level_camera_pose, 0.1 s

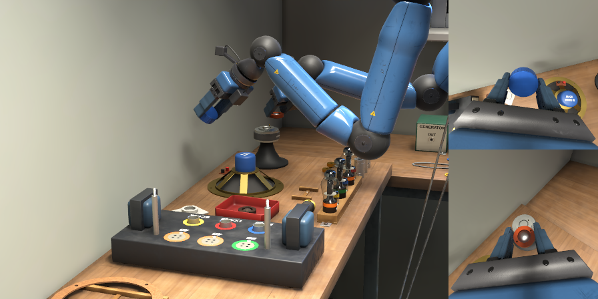R 142 469 2137, -36 64 68, 88 0 47, 43. L -48 407 1849, -64 71 30, 63 25 74, 55. Base. Camera 643, 0 26 96, 100 2 0
R536617784464564568588500547043 L488602712436571530563525574055 B500500500

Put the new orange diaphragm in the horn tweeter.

R536618784464564568588500547039 L488602712436571530563525574045
